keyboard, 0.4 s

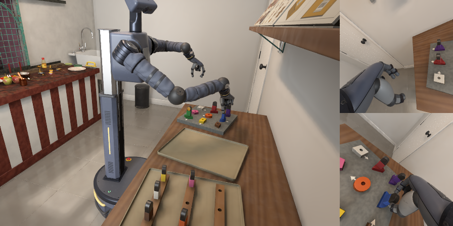R 376 501 1291, 10 99 -6, 49 0 87, 18, tips 15 23 124, 15 66 126, 7 45 63, -10 43 56, -22 42 51. L 223 355 1601, 0 100 0, -97 0 -22, 51, tips 15 -13 124, 24 -79 125, 6 -80 125, -10 -40 66, -21 -39 60. Base. Camera 597, 2 39 92, 100 -5 0

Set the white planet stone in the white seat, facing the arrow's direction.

R> a5 r35 s8 e2 z15 thumb 0 -7 0 index 0 13 -1 middle -1 0 7 ring 0 -3 7 little 0 -2 4
